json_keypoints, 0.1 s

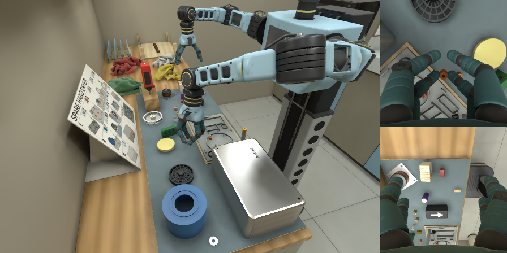R 371 -396 1043, -1 0 -100, -100 1 1, 112, tips 19 -66 131, 19 66 131, -19 66 131, -19 -66 131. L 517 118 947, 16 15 -98, 76 -65 2, 8, tips 19 12 131, 19 -12 131, -19 -13 132, -19 13 132. Base. Camera 655 659 1440, -20 -76 -62, -96 28 -3
{"right": {"points": [372.3, -395.8, 1163.0, 437.1, -396.2, 1042.4, 305.4, -395.0, 1043.5], "thumb": [18.6, -66.0, 131.1], "index": [18.6, 65.9, 131.1], "middle": [-18.6, 65.9, 131.1], "ring": [-18.6, -65.8, 131.2]}, "left": {"points": [498.2, 100.2, 1063.9, 527.5, 109.4, 947.1, 506.3, 127.3, 946.5], "thumb": [18.6, 12.2, 131.1], "index": [18.6, -11.7, 131.1], "middle": [-18.6, -13.2, 132.0], "ring": [-18.6, 13.4, 131.9]}, "base": [0.0, 0.0, 0.000]}

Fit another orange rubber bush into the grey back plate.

{"right": {"points": [372.4, -395.7, 1162.9, 437.3, -396.2, 1042.4, 305.6, -395.1, 1043.5], "thumb": [18.6, -65.8, 131.2], "index": [18.6, 65.7, 131.2], "middle": [-18.6, 65.7, 131.2], "ring": [-18.6, -65.7, 131.2]}, "left": {"points": [424.9, 85.5, 1067.6, 453.5, 93.4, 950.5, 433.2, 112.5, 950.1], "thumb": [18.6, 12.0, 130.7], "index": [18.6, -12.0, 131.2], "middle": [-18.6, -10.2, 130.0], "ring": [-18.6, 10.4, 129.9]}, "base": [0.0, 0.1, 0.000]}
